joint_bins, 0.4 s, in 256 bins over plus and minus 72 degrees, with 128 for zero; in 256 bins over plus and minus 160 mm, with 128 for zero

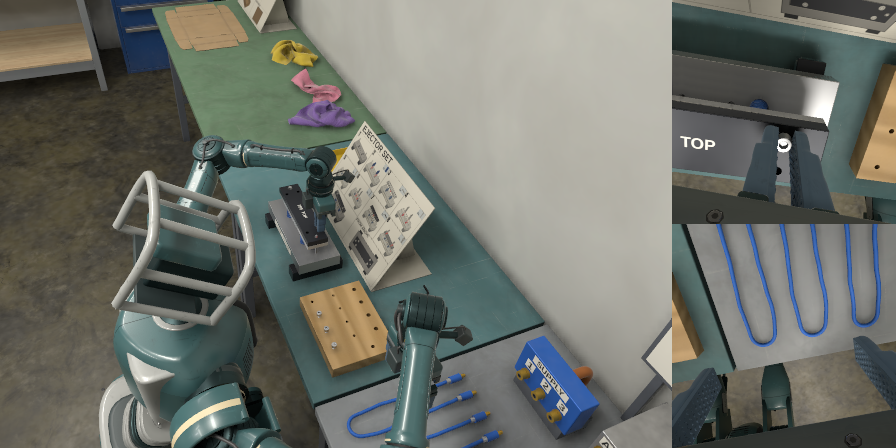R joints 123 55 -89 106 -63 111 -124, 384 -252 246, 0 0 -100, 0 -100 0, 110. L joints 114 60 -98 104 105 -99 40, 433 296 149, 1 -1 -100, -8 -100 0, 11. Torso joints 278. Base. Camera 15 -673 1140, 32 66 -68, 92 -39 5

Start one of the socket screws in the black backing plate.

128 128 128 128 128 128 128 255 125 128 132 128 127 127 45 0 128 128 128 128
